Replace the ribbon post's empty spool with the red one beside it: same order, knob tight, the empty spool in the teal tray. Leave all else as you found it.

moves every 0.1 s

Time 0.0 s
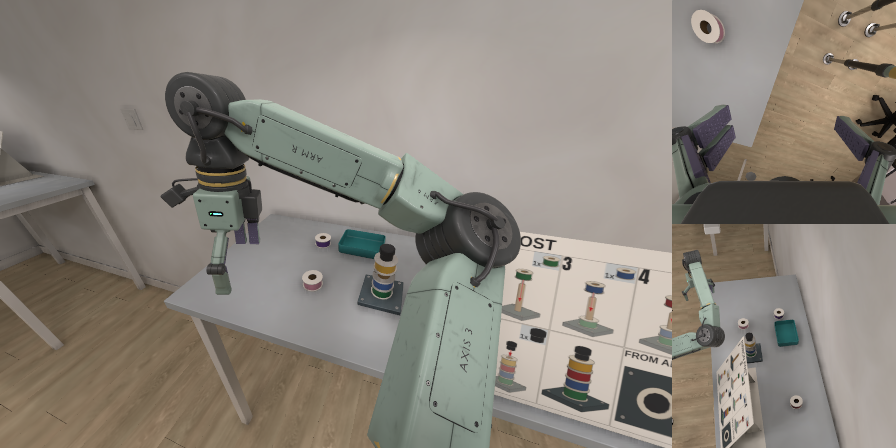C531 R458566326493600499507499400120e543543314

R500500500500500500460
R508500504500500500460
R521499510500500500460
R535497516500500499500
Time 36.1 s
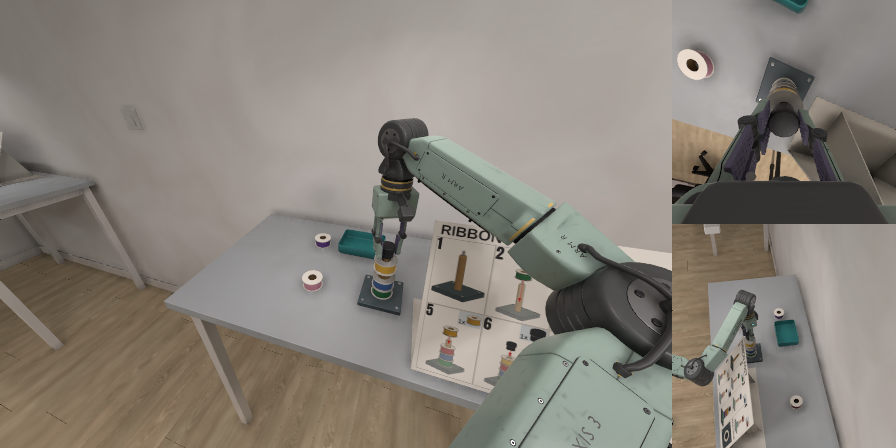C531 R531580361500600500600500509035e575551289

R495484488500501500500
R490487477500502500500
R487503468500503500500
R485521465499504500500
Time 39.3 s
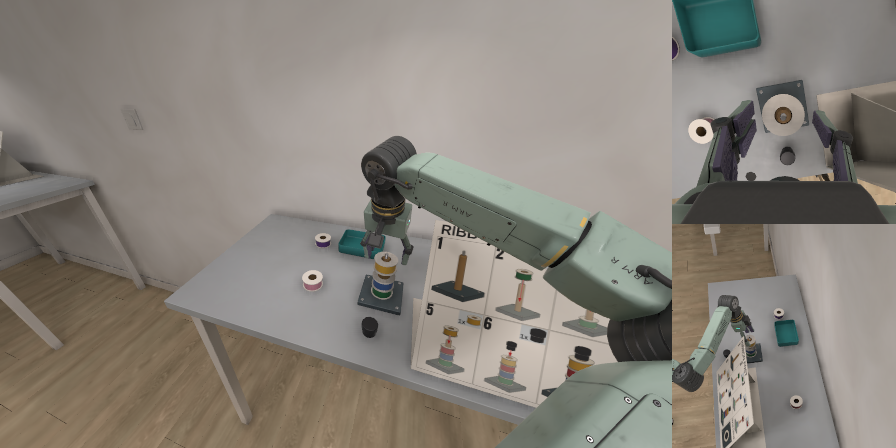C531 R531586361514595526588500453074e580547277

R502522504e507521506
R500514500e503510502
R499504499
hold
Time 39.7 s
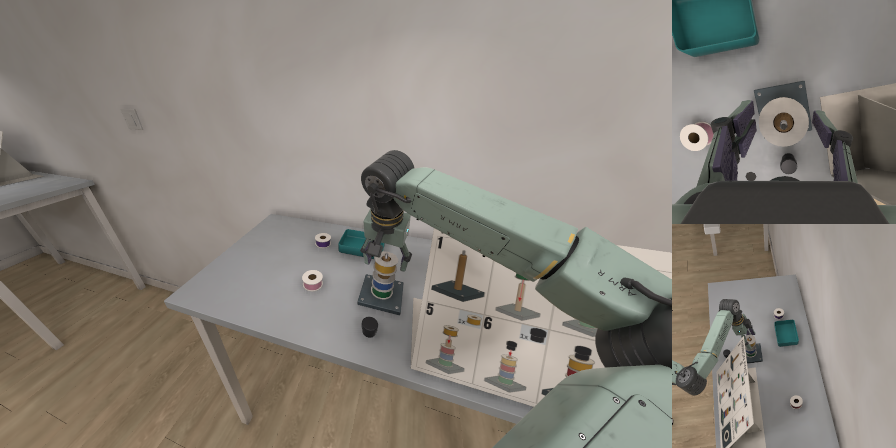C531 R531591361514595527588500453074e581552279

R500500500
R500500500500499500475
R500500500500495500500
R500499500501491500500
R501498500501489500500
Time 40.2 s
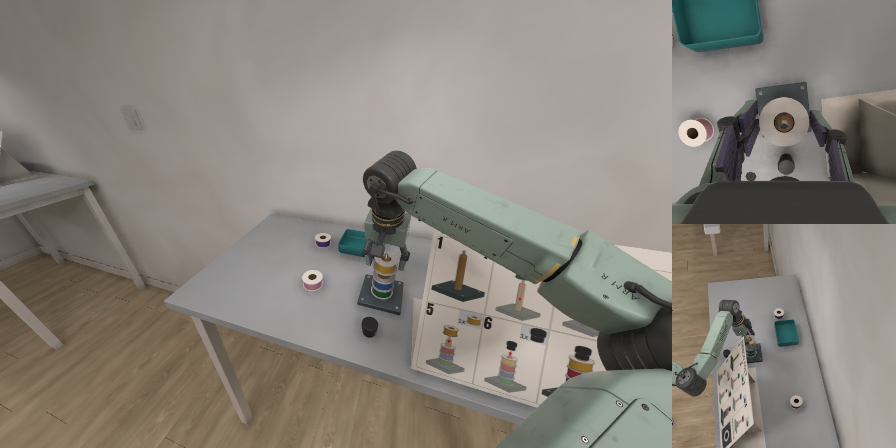C531 R531591361512595528591500459061e582554278

R501498500500488500500
R500499501500488500500
R500498501500488500500
R500498500500488500492
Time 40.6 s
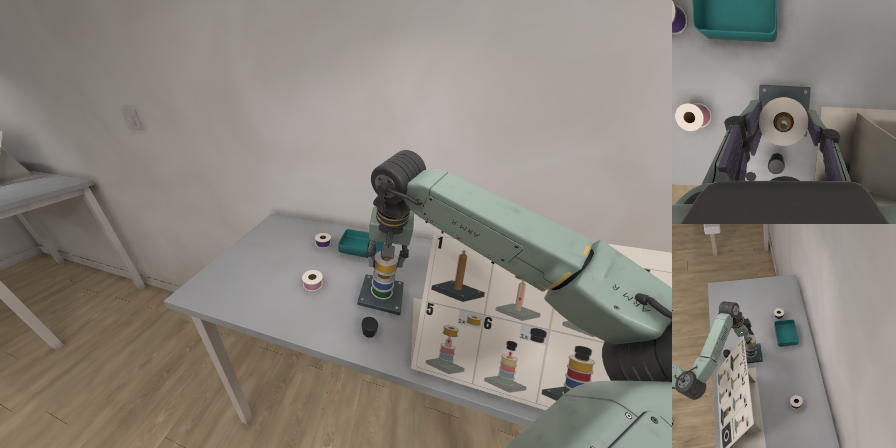C531 R532590361507595530597500477055e584556277

R500497500500489500500
R500488500500491500500
R500476500500493500500
R499470500500494500500
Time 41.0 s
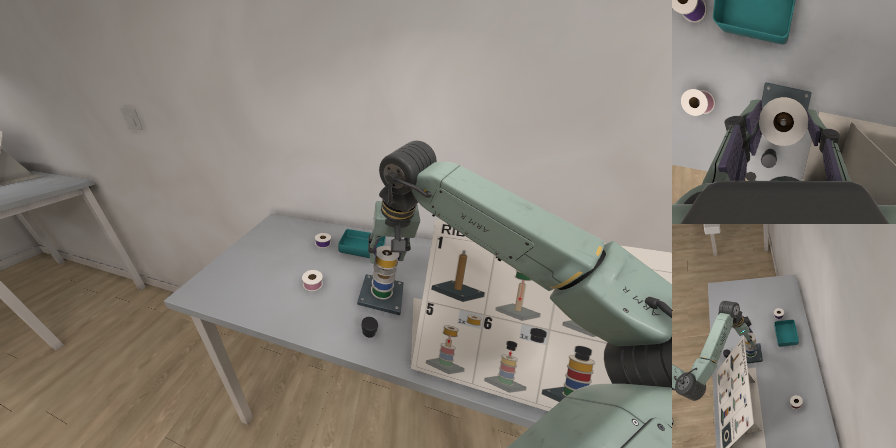C531 R532584361503595531600500491055e584557276

R499472500500495500500
R500483500500497500500
hold
hold
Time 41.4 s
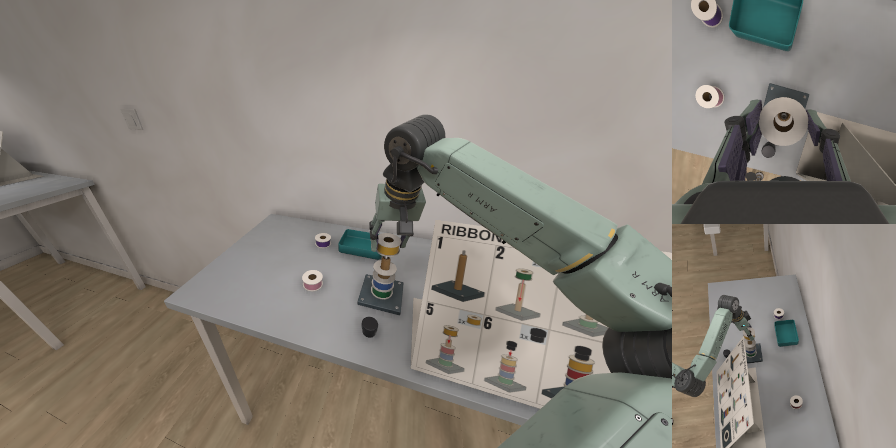C531 R531576361501595531600500496055e583554277

hold
hold
R488492493500499499500
R474487486500498499500
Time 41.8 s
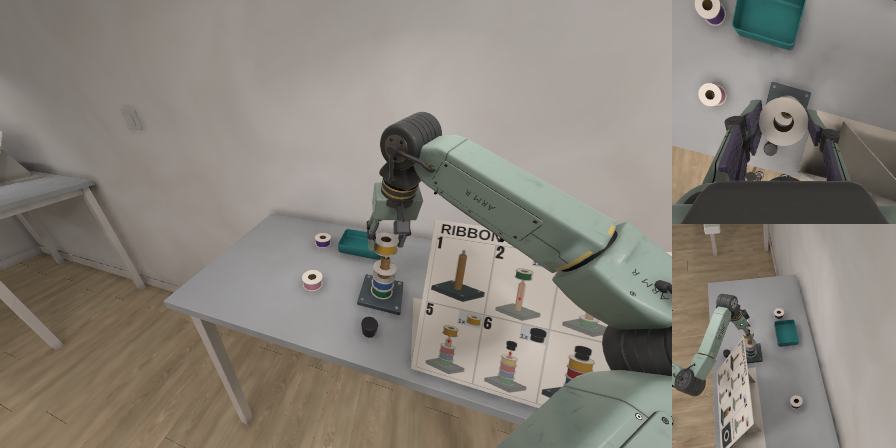C531 R530575360501595531600500496055e582553277

R461495479500497500500
R456510476499496500500
R456524476499496500500
R459533478500496501500
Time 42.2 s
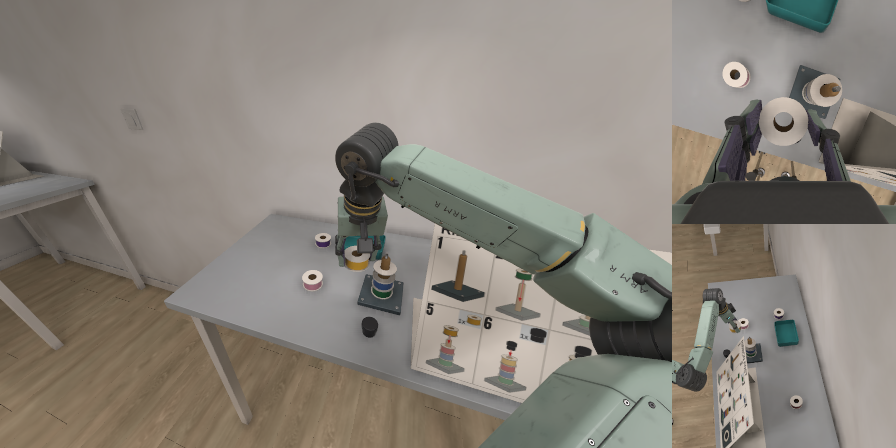C531 R510580349501595531600499502055e580550280

R464540480500495501500
R469543482499495501504
R473548485499496501500
R479549489500496501500
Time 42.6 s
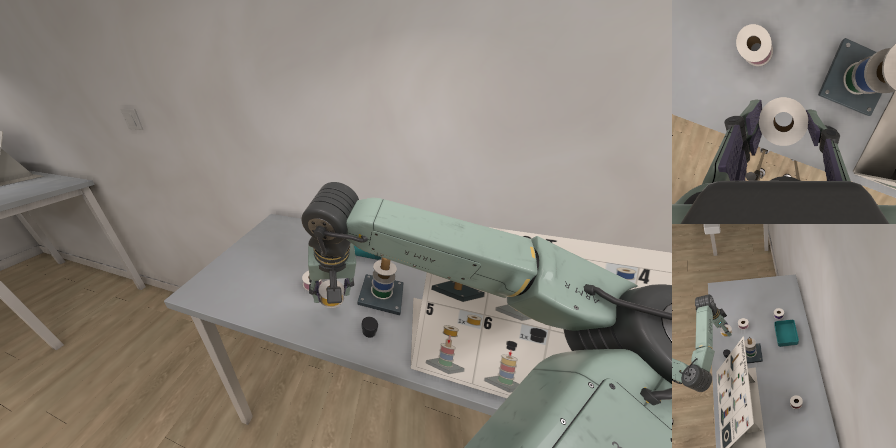C531 R497600342498595531600499508055e579555285

R488544493500497500500
R494537496
R498525499
R500515500
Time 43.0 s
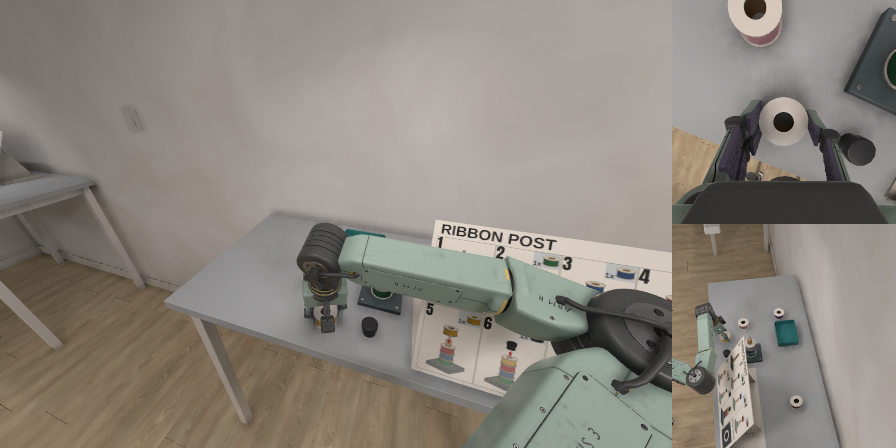C531 R495614340498595531599499510055e580561288

R501507500
hold
hold
R500500500499499500519
R500498500
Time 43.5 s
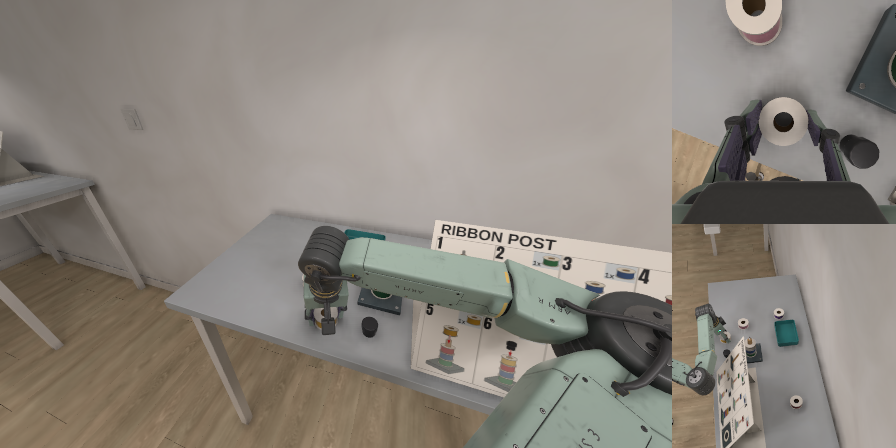C531 R495615340497595531599500511055e580562288

R500492500500500500500
R501485499
R506478495
R513472492
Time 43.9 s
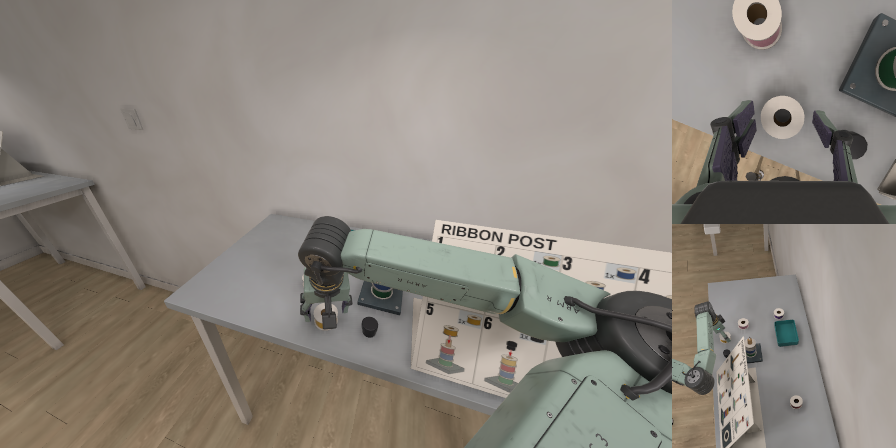C531 R496609340497595531599500511074e581559286

R525468493501501500500
R535468499502502500500
R542471507502502500500
R543476514502502500500
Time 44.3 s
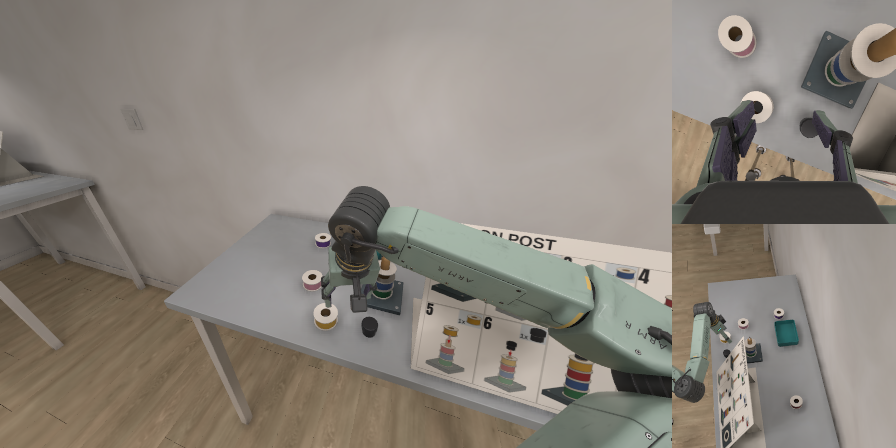C531 R510595339497594533600500509074e586559273

R542481521502502500500
R542485527502502499500
R538492533502502499500
R531499536502502500500
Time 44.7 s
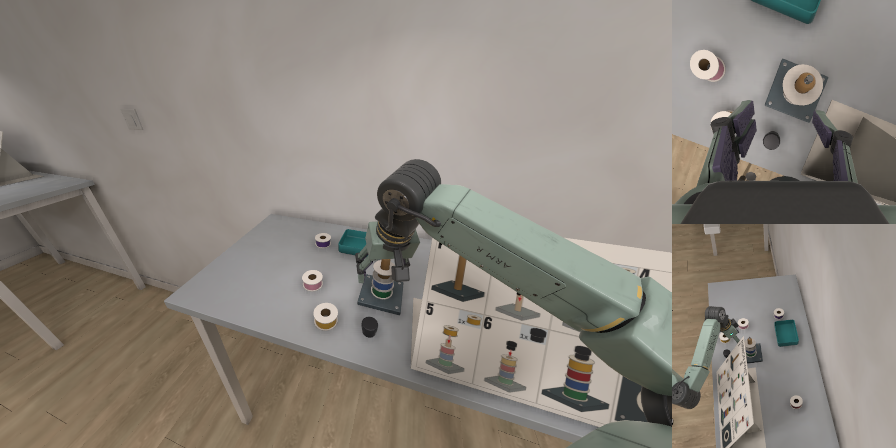C531 R527589350498593536600500506074e589562269

R518508532
R504517524502501499500
R498521513
R498520504
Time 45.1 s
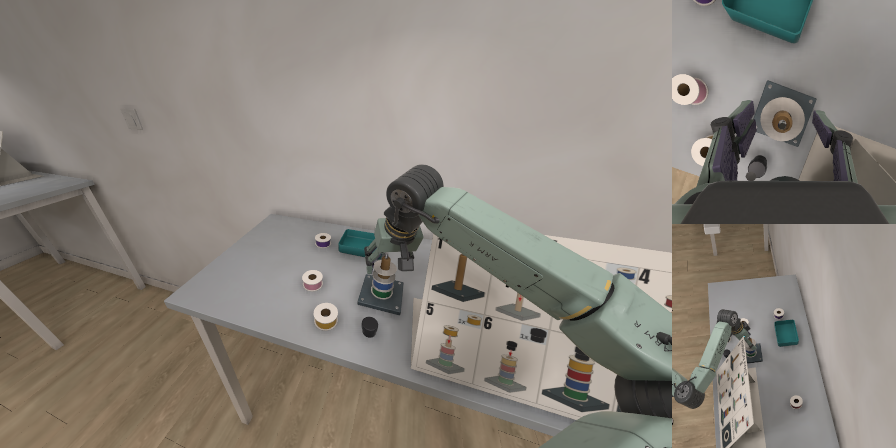C531 R532595361499593537600500505074e588566272

R499513500
R499505500500500500500
R500500500
hold
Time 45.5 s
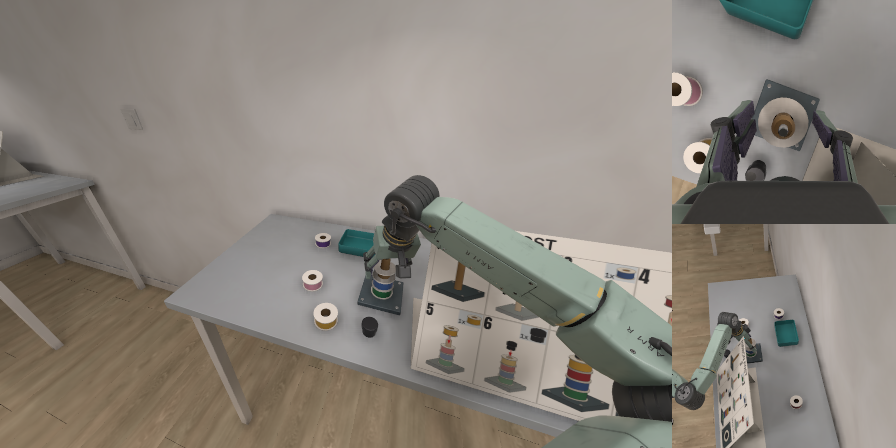C531 R532598361499593537600500505074e589567272

R500500500500501500475
R499499500500505500500
R499498500500509500500
R500498500500511500500
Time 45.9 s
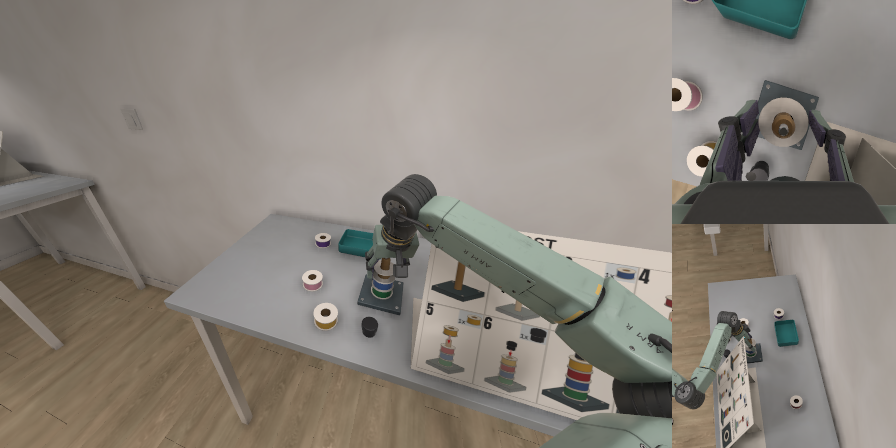C531 R531597361501593537600500498060e588566273

R500498500500512500500
R500498500500512500500
R500498500500512500500
R500499500500512500494
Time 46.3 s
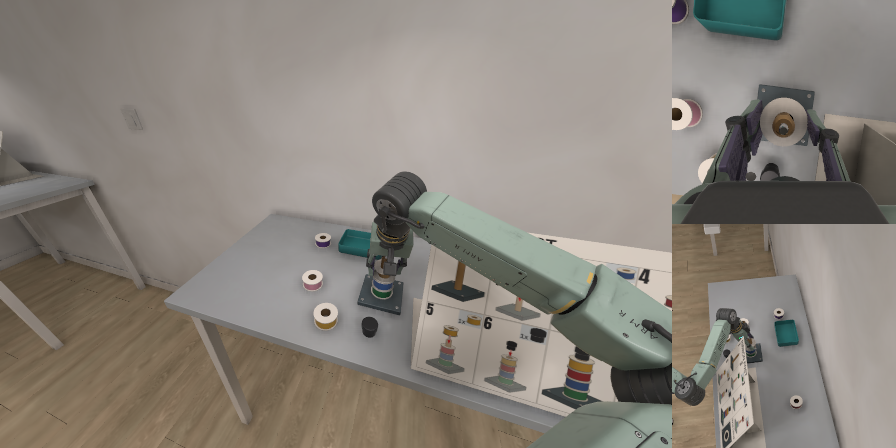C531 R532596361508593537598500480053e586561274

R500497500500512500500
R500488500500509500500
R500477500500505500500
R500470500500504500500
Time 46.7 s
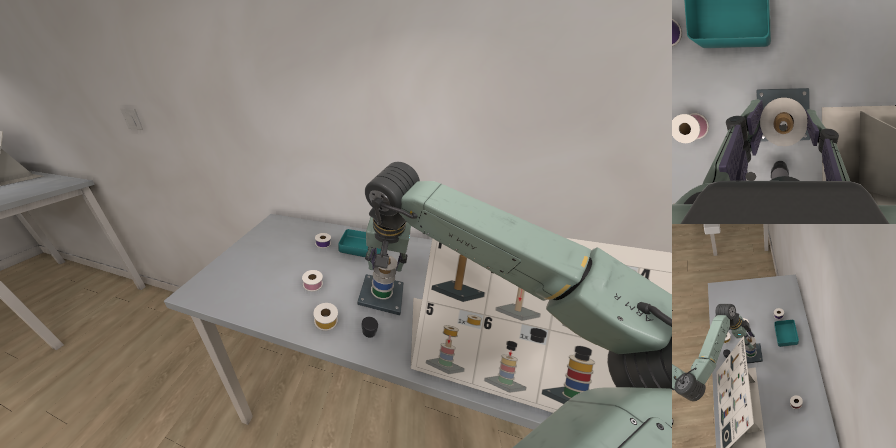C531 R531591361513593535594500467053e584556276

R500467500500504500500
R500468500500504500500
R500472500500503500500
R499483500500502500500
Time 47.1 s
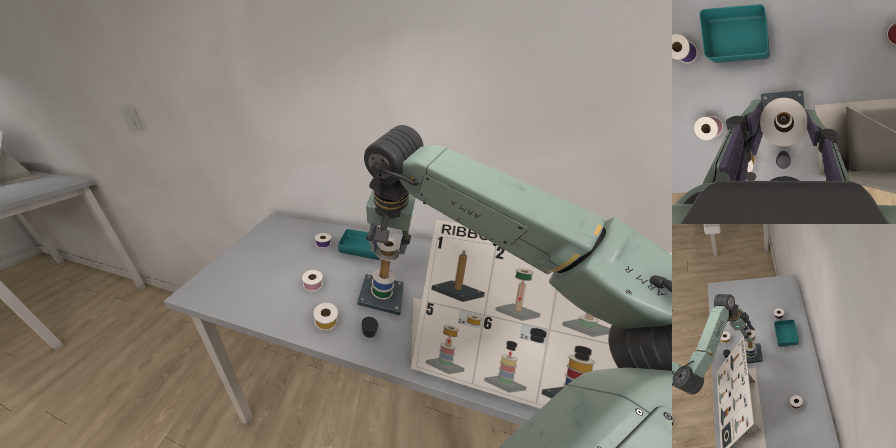C531 R532578361514593535592500462053e581549277

hold
hold
hold
hold
B500503500
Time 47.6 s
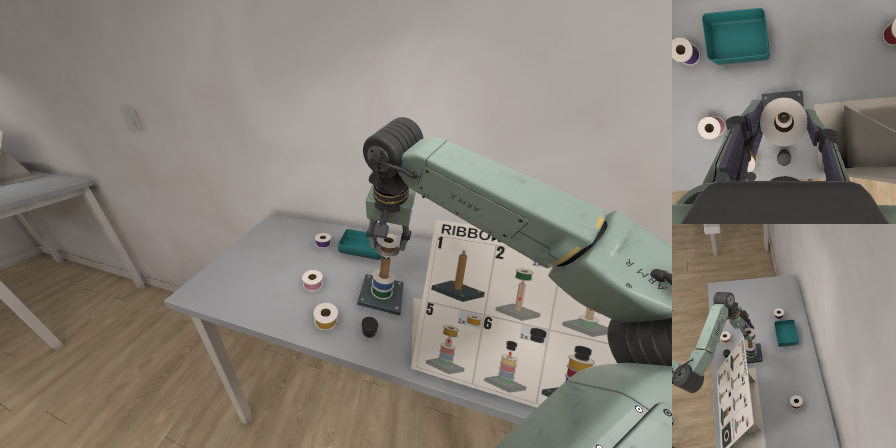C531 R531576361515593534592500461053e580548277

B500509500
B500515500
B499521500
B499527500
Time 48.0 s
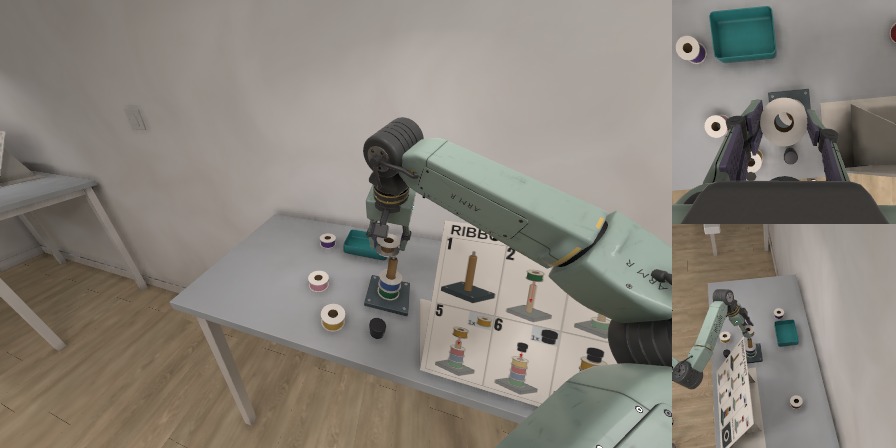C531 R531576361515593534592500461053e580548277

B499532500
B500535500
B500537499
B499539499
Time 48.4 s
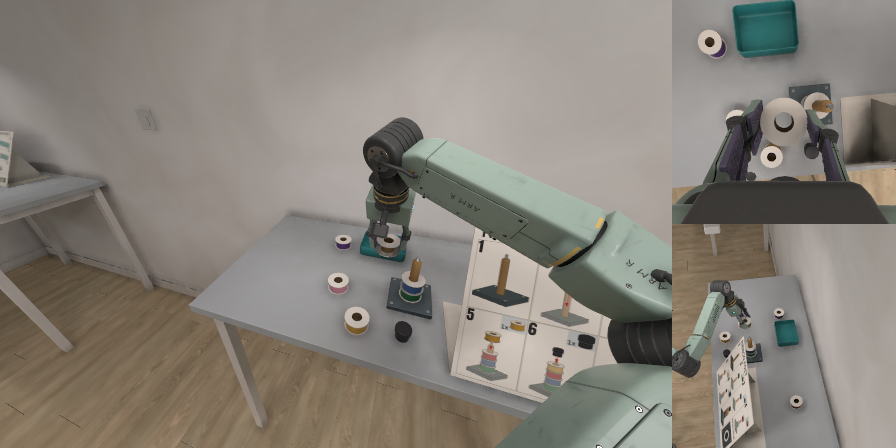C531 R531576361515593534592500461053e580548277

B499541500
B499541500
B499540500
R501500500 B499539500
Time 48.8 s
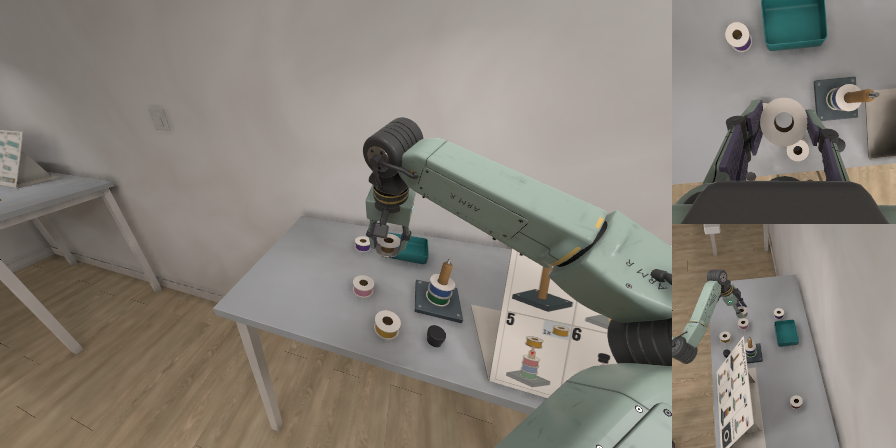C531 R531576361515593534592500461053e580548277

B499536500
B499533499
B500527499
B500522500
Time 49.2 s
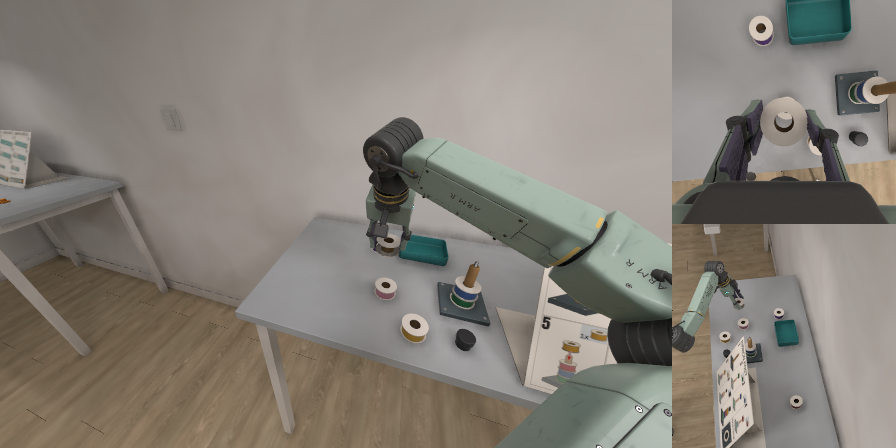C531 R531576361515593534592500461053e581548277

B500517500
B500512500
hold
hold
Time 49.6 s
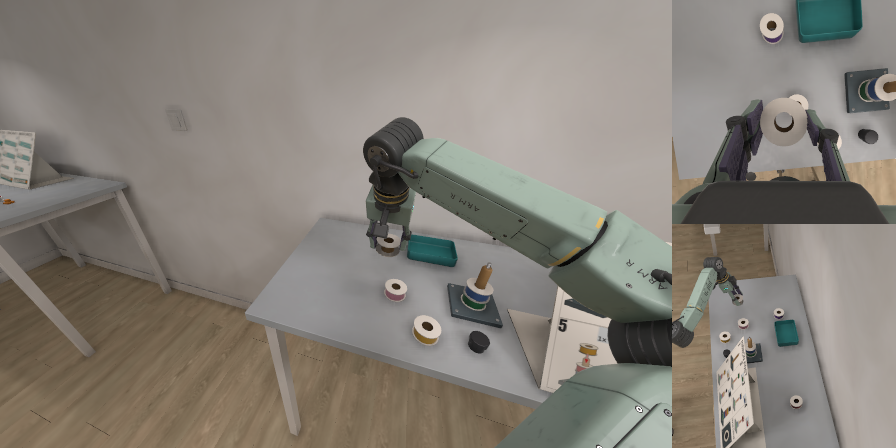C531 R531576361515593534592500461053e580548277

hold
hold
hold
hold
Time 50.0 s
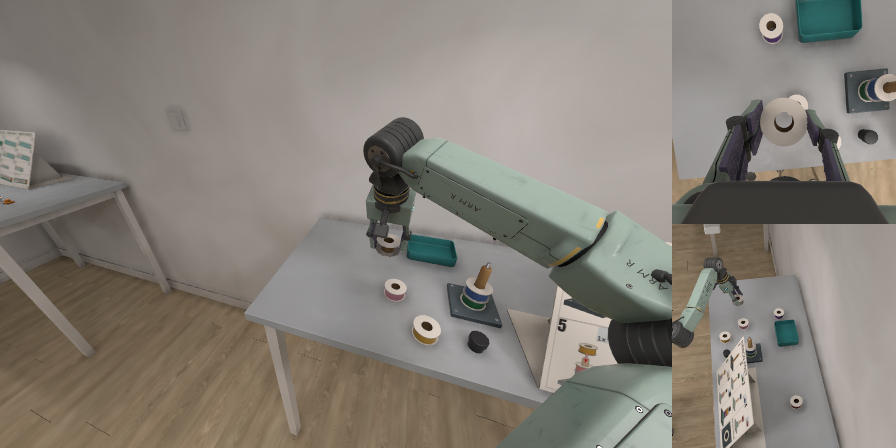C531 R531576361515593534592500461053e580548277

R511504510
R523509522
R532511530
R537510535
